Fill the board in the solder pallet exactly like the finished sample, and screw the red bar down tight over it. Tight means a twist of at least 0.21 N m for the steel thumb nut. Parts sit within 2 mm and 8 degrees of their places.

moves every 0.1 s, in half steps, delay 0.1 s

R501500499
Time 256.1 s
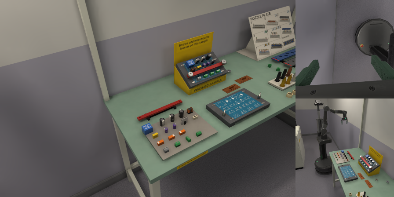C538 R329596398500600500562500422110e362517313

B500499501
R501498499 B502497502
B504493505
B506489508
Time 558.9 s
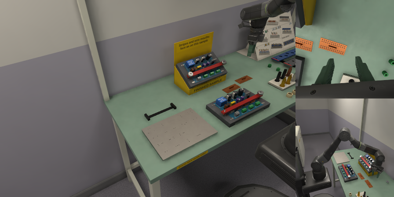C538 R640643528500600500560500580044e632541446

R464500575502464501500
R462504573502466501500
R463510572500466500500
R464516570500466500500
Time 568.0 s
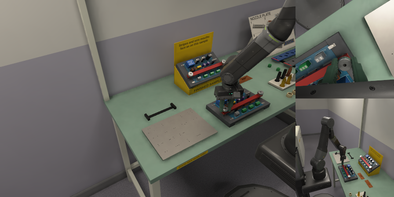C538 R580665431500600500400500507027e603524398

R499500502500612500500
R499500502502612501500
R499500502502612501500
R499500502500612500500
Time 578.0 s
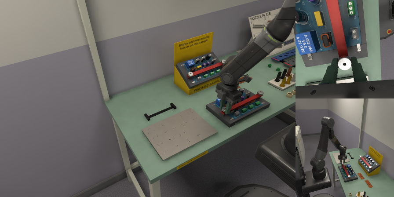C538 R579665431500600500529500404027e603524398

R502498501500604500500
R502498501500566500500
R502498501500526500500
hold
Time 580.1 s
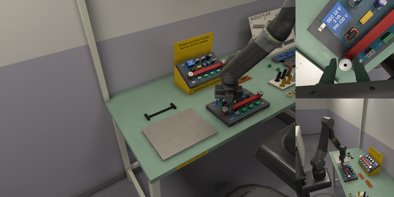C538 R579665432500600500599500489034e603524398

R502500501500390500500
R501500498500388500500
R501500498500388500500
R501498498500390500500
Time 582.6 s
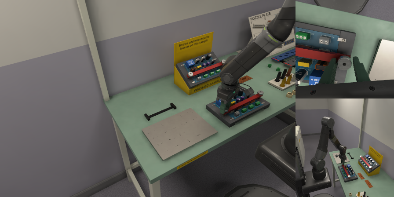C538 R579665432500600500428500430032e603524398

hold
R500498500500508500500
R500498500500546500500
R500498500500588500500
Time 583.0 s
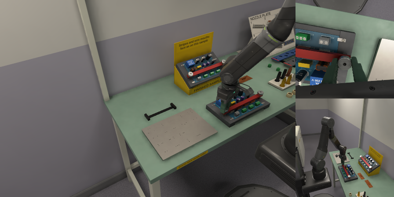C538 R579665432500600500424500435027e603524398

R500498500500608500500
R500498500500612500500
R500498500500612500500
R498498499500612500500
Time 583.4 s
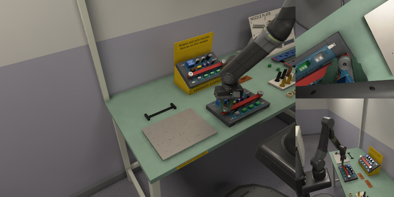C538 R580665432500600500400500507027e603524398

R498498499500612500500
R498498499500612500500
R498498499500612500500
R497498501500612500500
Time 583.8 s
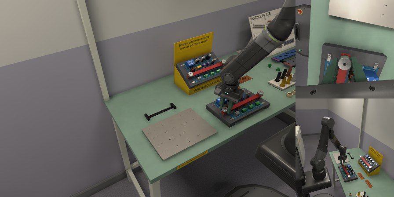C538 R580665432500600500438500578027e603524398

R497498501500612500500
R497498501500612500500
R497498501500612500500
R496498502500612500500
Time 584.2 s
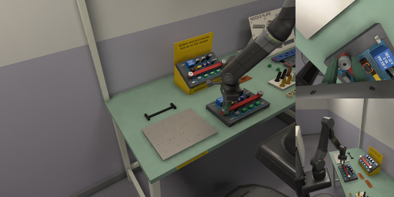C538 R580665431500600500516500599027e603524398

R496498502502612501500
R496498502502612501500
R498498503502612501500
R498498503502612501500
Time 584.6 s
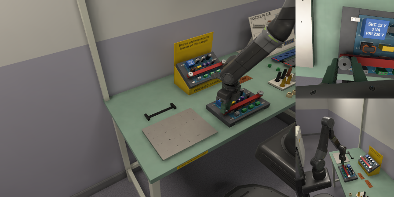C538 R580665431500600500583500555027e603524398

R498498503500612500500
R498498503501612498500
R499498504501612498500
R499498504503612499500
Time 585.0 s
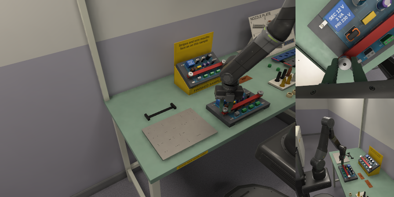C538 R580665431500600499597499476027e603524398

R499498504503612499500
R501498503500612500500
R501498503500612500500
R501496503500612500500
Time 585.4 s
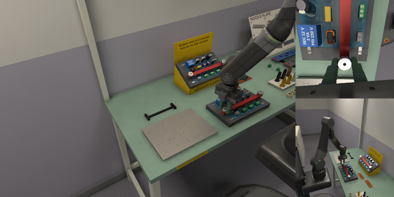C538 R579665431500600499548499412027e603524398

R501496503500612500500
R502496501500604500500
R502496501500566500500
R502496501500526500500
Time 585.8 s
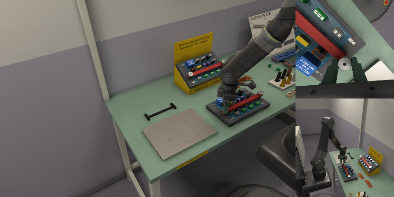C538 R579665432500600499473499404027e603524398

hold
hold
R502496501500498500510
R502496501500498500507
hold
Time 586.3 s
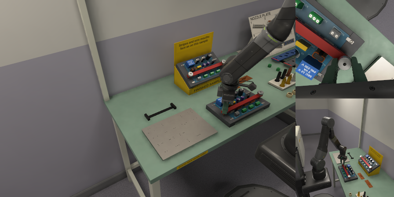C538 R579665432500600499468499405027e603524398

hold
R501500498500492500500
R501500498500454500500
R503500499500414500500
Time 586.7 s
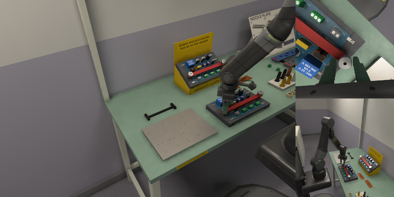C538 R579665432500600500475499403034e603524398

R503500499500394500500
R501500498500390500500
R500498500500388500500
R502498501500388500500
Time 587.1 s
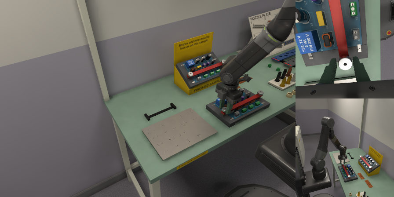C538 R579665432500600500550500414034e603524398

R503500499500390500500
R501500498500390500500
R500500500500388500500
R500498500500388500500
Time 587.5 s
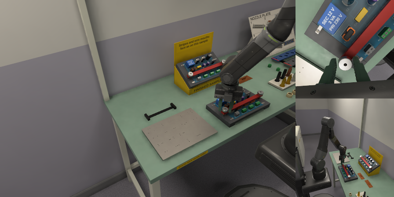C538 R579665432500600500598500479034e603524398

R503498499500390500500
R503498499500390500500
R502500501500388500500
R500500500500388500500
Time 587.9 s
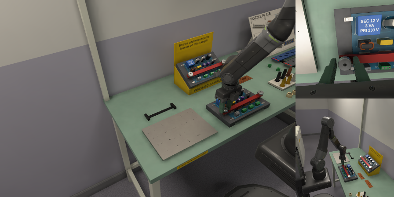C538 R579665432500600500582500558034e603524398

R501500498500390500500
R501498498500390500500
R503498499500388500500
R502500501500388500500
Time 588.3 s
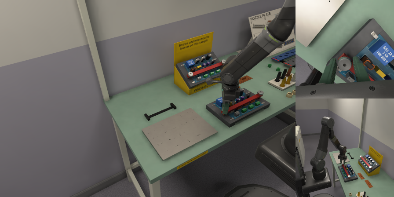C538 R579665432500600500513500599034e603524398

R500500500500390500500
R500500500500390500500
R501498498500390500500
R503498499500388500500
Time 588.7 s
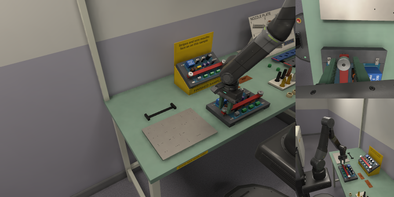C538 R579665432500600500436500577034e603524398

R503500499500388500500
R503500499500390500500
R501500498500390500500
R500498500500388500500
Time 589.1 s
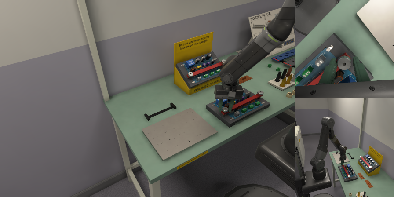C538 R579665432500600500400500504034e603524398

R500498500500388500500
R503500499499396502500
R503500499499436502500
R502500501502478501500
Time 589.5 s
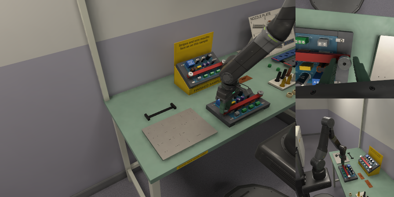C538 R579665432500600499425500434034e603524398

R500498500
R501498498500500500466
hold
hold
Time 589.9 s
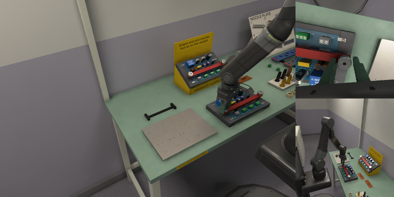C538 R579665432500600500428500430034e603524398

hold
hold
hold
R501500498500508500500
R501500498500546500500
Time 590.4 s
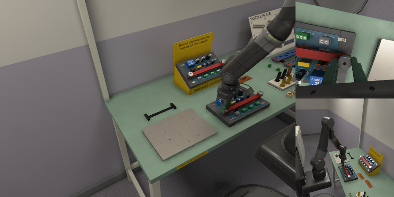C538 R579665432500600500428500431027e603524398

R501500498500588500500
R501500498500608500500
R501500498500612500500
R501500498500612500500
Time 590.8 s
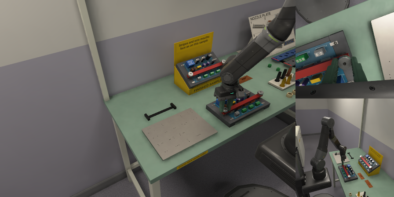C538 R580665432500600500401500487027e603524398

R498500499500612500500
R498500499500612500500
R498500499500612500500
R498500499500612500500
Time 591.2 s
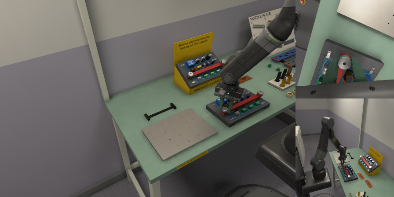C538 R580665432500600500424500564027e603524398

R497500501500612500500
R497500501500612500500
R497500501500612500500
R497500501500612500500
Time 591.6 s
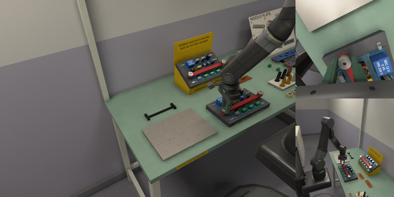C538 R580665431500600500496500600027e603524398

R496500502502612501500
R496500502502612501500
R496500502502612501500
R496498502502612501500
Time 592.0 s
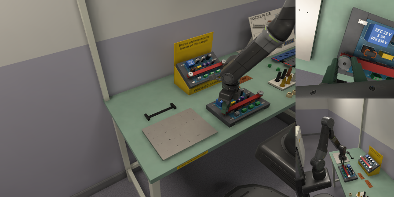C538 R580665431500600500571500571027e603524398

R498498503502612501500
R498498503502612501500
R498498503501612498500
R499498504501612498500
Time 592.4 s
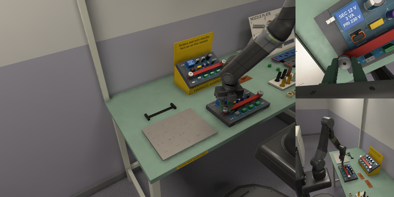C538 R580665431500600499600500496027e603524398

R499498504502612501500
R499498504502612501500
R501498503501612498500
R501498503501612498500
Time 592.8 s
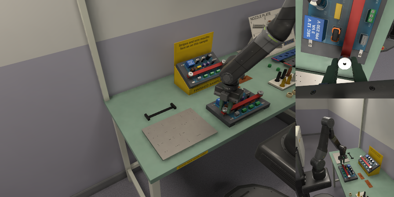C538 R579665431500600499564499424027e603524398

R501498503500612500500
R501498503502612501500
R502498501500604500500
R502498501500566500500
